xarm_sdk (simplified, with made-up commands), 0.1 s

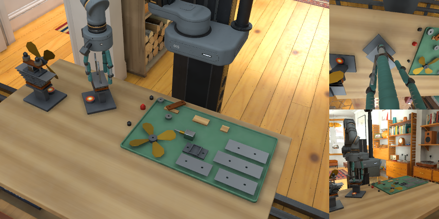R 405 -219 123, 1 -1 -100, -73 68 -2, 73. Base. Camera 1233 449 899, -67 -32 -67, -45 89 3
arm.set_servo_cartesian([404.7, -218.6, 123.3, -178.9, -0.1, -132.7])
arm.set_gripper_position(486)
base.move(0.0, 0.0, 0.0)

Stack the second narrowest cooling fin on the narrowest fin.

arm.set_servo_cartesian([404.7, -218.6, 123.3, -179.0, -0.1, -132.7])
arm.set_gripper_position(585)
